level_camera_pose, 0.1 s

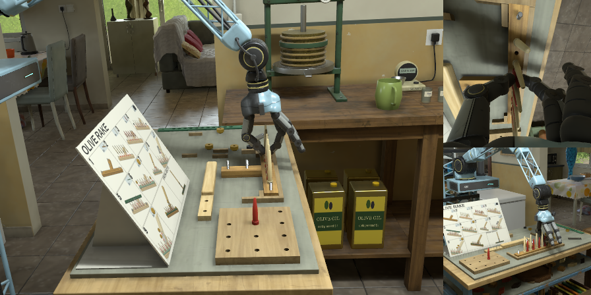R 109 486 1313, 11 99 0, 99 -11 -3, 4, tips 0 -15 174, 30 96 176, 0 12 177, -30 97 176. Base. Camera 565, -2 34 94, 100 5 0
R527621578511599500599489497004t500500500i500500500m500500500r500500500 B500500500

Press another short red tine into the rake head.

R527622578510599500599490497003t500499500m500500501
